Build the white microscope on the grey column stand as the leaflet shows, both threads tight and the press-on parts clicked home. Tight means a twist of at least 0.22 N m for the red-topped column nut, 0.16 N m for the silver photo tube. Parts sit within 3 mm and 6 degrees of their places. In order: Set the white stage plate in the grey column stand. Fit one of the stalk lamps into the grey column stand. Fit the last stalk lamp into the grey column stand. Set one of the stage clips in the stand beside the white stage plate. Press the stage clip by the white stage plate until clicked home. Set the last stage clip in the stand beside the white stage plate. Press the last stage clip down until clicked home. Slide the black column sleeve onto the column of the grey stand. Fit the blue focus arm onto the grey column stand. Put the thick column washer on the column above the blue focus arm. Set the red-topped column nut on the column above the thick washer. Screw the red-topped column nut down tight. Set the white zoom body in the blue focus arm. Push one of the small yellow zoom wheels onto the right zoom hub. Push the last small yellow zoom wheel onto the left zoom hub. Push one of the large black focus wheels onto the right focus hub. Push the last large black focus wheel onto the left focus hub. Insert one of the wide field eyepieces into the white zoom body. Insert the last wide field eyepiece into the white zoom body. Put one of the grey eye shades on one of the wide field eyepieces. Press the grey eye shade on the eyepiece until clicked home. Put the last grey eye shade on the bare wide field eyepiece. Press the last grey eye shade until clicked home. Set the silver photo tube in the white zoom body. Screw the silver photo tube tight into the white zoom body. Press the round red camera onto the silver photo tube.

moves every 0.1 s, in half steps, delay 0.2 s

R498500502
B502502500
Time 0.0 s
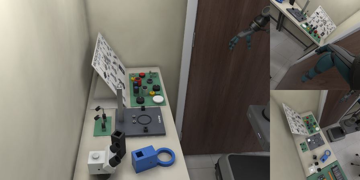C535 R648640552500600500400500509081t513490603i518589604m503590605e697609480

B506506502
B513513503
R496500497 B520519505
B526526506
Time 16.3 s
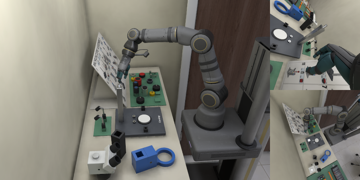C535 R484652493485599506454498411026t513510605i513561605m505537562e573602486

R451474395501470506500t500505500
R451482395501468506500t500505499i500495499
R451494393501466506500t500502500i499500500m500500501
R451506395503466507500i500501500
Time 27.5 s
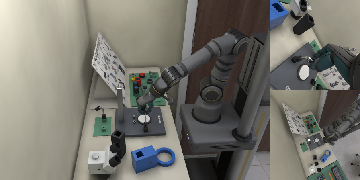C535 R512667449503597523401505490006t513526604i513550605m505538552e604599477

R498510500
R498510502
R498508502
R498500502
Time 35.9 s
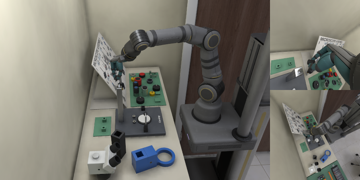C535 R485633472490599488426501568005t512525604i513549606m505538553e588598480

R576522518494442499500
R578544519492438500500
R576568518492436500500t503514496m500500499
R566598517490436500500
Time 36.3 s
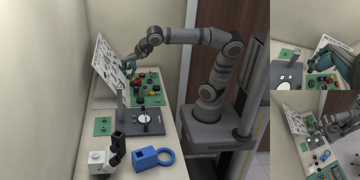C535 R500637475496598483407502535005t512525604i513549606m505538553e605600471

R552616514492442500500
R533612510494458501500
R515590505496476499500
R504554503
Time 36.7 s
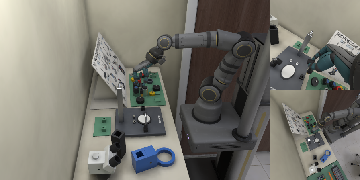C535 R509653477501597477400502504005t514525604i513549606m505538553e612601477

R500524502500496498500
hold
hold
hold
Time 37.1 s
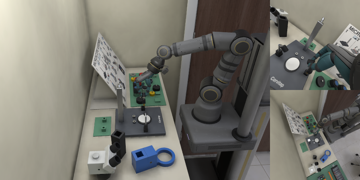C535 R511662477503597476400503497005t514525604i513549606m505538552e610600478

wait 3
R498500502
hold
hold
R498502500500498502500
R498504500499498504500
R498506500499496506500
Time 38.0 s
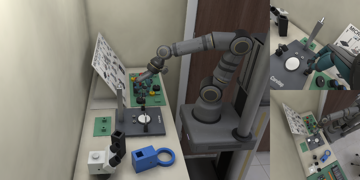C535 R511662478503597477400502496005t514525604i513549606m505538552e610600478

R498506502499496506500t500514496
R498508502501496506500
R498510502
R500510502
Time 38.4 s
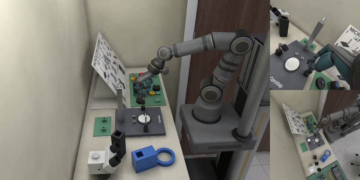C535 R510664477500597476400499494005t513525604i513549606m505538552e611600479

R500510502
R500510500
R498500502
R498498502
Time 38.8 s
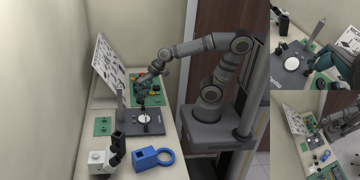C535 R510665477499597477400498493005t513525604i513549606m505538552e611600480

hold
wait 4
R498498500498502498500
R500496500497504495500
hold
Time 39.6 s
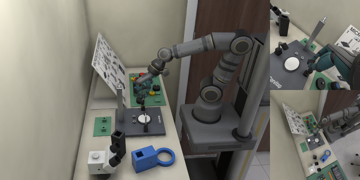C535 R510664477500597476400499494005t513525604i513549606m505538552e611600479

hold
R500502502
R500506502
R500510502
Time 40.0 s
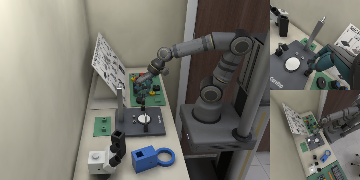C535 R511664477501597476400500495005t513525604i513549606m505538552e611600479

R500510500
R498510500
R498510500
R498510502
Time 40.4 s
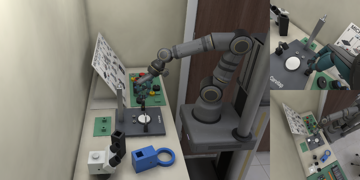C535 R511666477501597476400500495005t513525604i513549606m505538552e610600479

R500510502
R500510502
R498510500
R498512500
